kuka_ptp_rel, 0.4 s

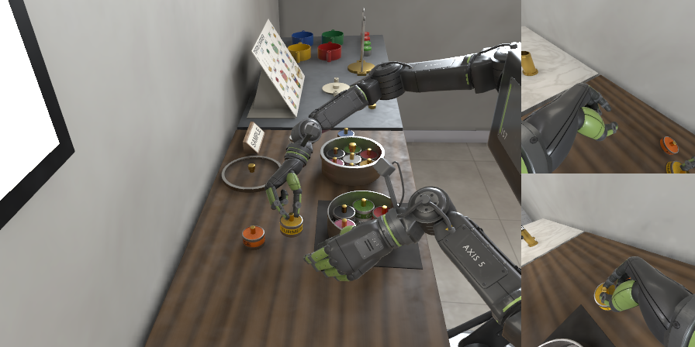R joints 73 31 -89 74 119 -31 10, 564 1 86, -30 66 -69, 91 41 0, 1, tips 15 34 124, 16 56 125, 6 44 71, -10 40 63, -21 40 56. L joints 41 65 -49 136 17 -78 134, 491 240 186, 61 -46 -64, -61 -79 -1, 13, tips 15 -27 124, 15 -66 125, 7 -44 74, -10 -40 66, -21 -39 60. Torso joints 464. Base. Camera 466 875 778, 15 -83 -54, -99 -13 -7

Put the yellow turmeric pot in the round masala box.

R: PTP_REL {A1 7.60, A2 8.30, A3 -6.29, A4 17.48, A5 -5.35, A6 4.35, A7 12.93}
R: GRIP(0.0)
R: SET_index({index_x 0.8, index_y -1.6, index_z 0.3})
R: SET_middle({middle_x 0.0, middle_y 0.1, middle_z -2.5})
R: SET_ring({ring_x 0.1, ring_y -0.1, ring_z -2.5})
R: SET_little({little_x -0.4, little_y 0.1, little_z -1.6})
L: PTP_REL {A1 -0.08, A2 -0.03, A3 -0.04, A4 -0.04, A5 -0.12, A6 0.05, A7 0.03}
L: GRIP(13.4)
